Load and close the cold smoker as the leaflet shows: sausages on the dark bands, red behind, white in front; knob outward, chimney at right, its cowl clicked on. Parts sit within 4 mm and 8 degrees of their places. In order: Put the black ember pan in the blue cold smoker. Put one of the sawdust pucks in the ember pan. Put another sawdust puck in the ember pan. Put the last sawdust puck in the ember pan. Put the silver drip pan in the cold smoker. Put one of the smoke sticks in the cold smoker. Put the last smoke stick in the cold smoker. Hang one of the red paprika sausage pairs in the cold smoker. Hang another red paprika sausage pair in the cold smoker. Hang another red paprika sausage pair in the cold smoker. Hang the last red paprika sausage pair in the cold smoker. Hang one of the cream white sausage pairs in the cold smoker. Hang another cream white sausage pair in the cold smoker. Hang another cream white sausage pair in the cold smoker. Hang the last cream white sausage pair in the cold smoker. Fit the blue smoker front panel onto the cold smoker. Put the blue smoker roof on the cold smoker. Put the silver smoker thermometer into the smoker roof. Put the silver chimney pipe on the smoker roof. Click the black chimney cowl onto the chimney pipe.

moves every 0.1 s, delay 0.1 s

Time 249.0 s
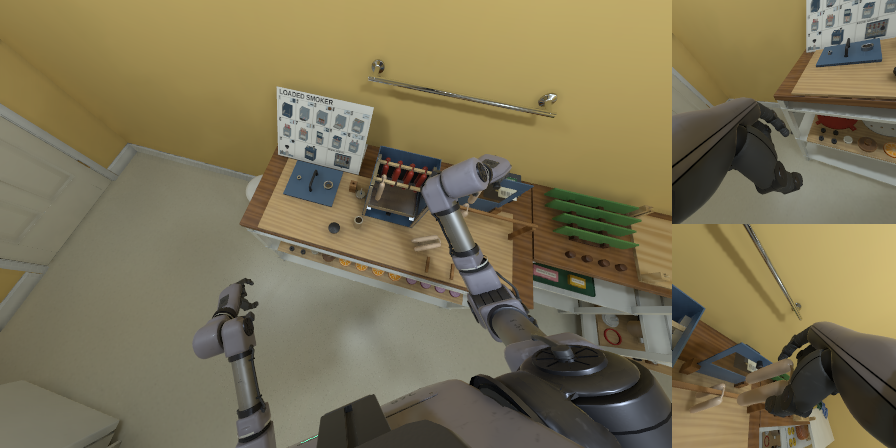C569 R599638344547588495555475580034t515511625i523577625m505543569r488541561l473539555e585643261 L425702267524596511545499411036t515489624i524419626m505457574r489460566l473462559e462649168

R451475525494487508500
R451484523494486508500
R460507516495488507500
R471526509497491505500
R484532502498495503500
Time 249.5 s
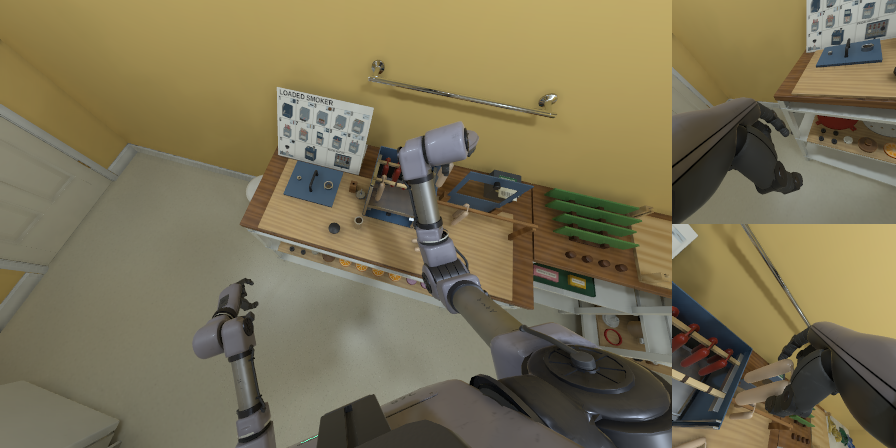C568 R577635352537593494540490591034t515511625i523577625m505543569r488541561l473539555e565641271 L425703265524596511545499411036t515489624i524419626m505457574r489460566l473462559e462650167

R494525499499499502500
R500513499
R501505500
hold
hold
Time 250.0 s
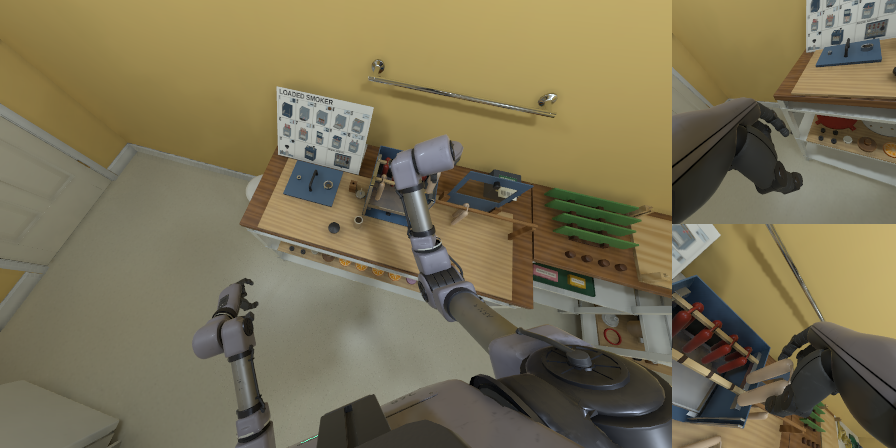C569 R574644354535594494538492592034t515511625i523577625m505543569r488541561l473539555e563643268 L425702267525596511545499411036t515489624i524419626m505457574r489460566l473462559e461649168

hold
hold
hold
R500505500501501505500t502507499i500494499m500500499r500500499l500500499
R501511501503502508500i499493499m500501498r500500498l500500498
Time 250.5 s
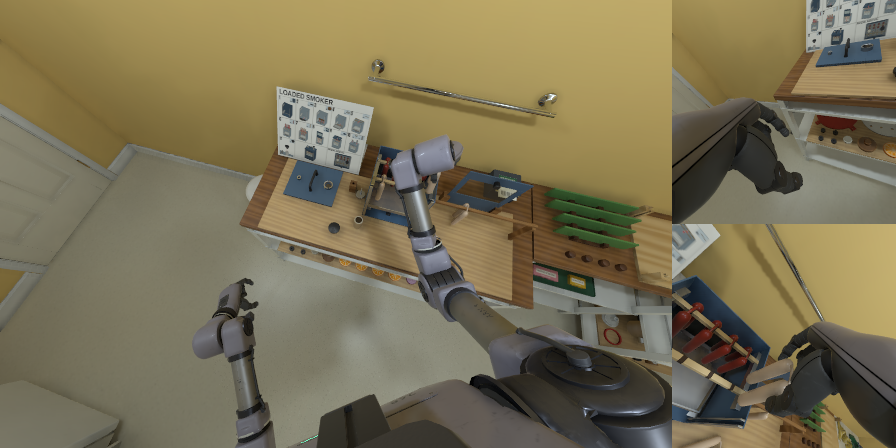C569 R574644354534594494539492592034t515511625i523577625m505543569r488541561l473539555e563643268 L425702267525596511545499411036t515489624i524419626m505457574r489460566l473462559e461649168

R501521500503502507500t501508499i499492499m500500497r500501498l500501498
R500529500502501506500m500500497r500501498
R500534500m500500498l500501499
R501537500r500500499
R500539500
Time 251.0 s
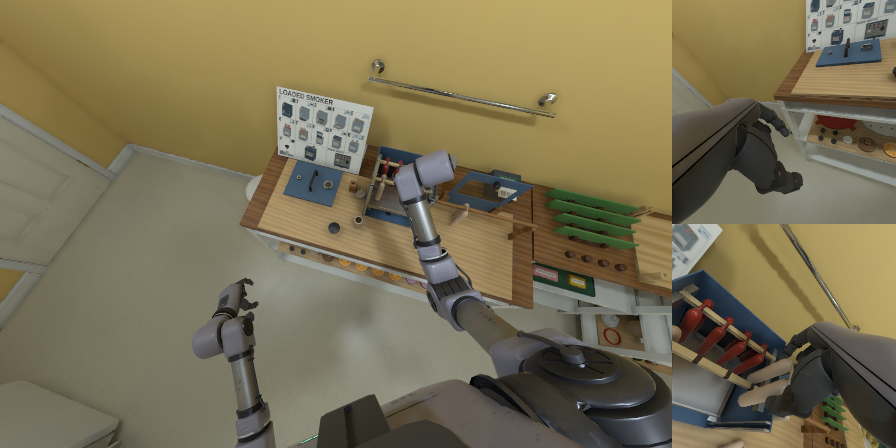C569 R574660354524597497541493591034t515512624i523577625m505544565r488542558l472540553e568646261 L425702267525596511545499411036t515489624i524419626m505457574r489460566l473462559e461649168

R500537500
R500532500
R500526500
R500519500
R500514500
